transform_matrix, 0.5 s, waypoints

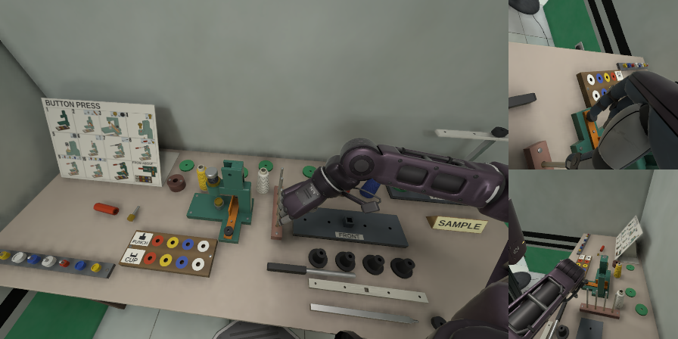R 349 -134 171, 21 6 -98, -31 95 -1, 31, tips 13 9 105, 13 69 106, 5 36 62, -8 33 56, -18 33 50. Base. Camera 129 -14 602, 66 -9 -75, -14 -99 0
matrix: -0.929 -0.306 0.208 0.349 -0.300 0.952 0.058 -0.134 -0.216 -0.009 -0.976 0.171; gripper: 0.031; thumb: 0.013 0.009 0.105; index: 0.013 0.069 0.106; middle: 0.005 0.036 0.062; ring: -0.008 0.033 0.056; little: -0.018 0.033 0.050
base: 0.000 0.000 0.000

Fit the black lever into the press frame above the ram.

matrix: -0.769 -0.624 0.138 0.327 -0.616 0.781 0.102 -0.134 -0.172 -0.007 -0.985 0.143; index: 0.013 0.070 0.106
